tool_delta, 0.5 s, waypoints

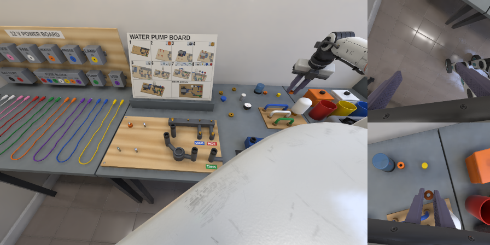R 574 411 580, 13 96 25, 90 0 -44, 21. L -502 243 -104, 0 100 0, 83 0 56, 128. Base. Head -34 49. Camera 513, 0 76 65, 100 0 0

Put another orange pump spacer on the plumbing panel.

R501501500500500500479 L499500499500500500500 B369489595
